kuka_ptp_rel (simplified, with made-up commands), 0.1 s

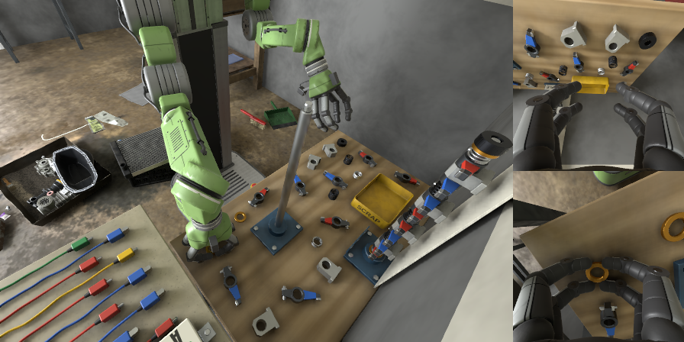R joints 20 -3 33 63 38 -114 -51, 467 -342 717, 0 0 -100, 36 93 0, 12, tips 19 -16 130, 18 12 130, -18 8 130, -18 -13 130. L joints -18 -45 43 110 10 -81 -47, 452 134 868, 67 1 -75, -2 100 0, 50, tips 18 33 146, 18 -33 147, -18 -33 147, -18 33 147. Torso joints 697. Base. Camera 694 -448 1285, -46 48 -75, 68 73 5

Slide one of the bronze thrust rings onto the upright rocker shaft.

R: PTP_REL {A1 -0.37, A2 -0.96, A3 1.23, A4 0.90, A5 0.85, A6 -1.62, A7 0.70}
R: GRIP(0.0)
L: GRIP(49.8)
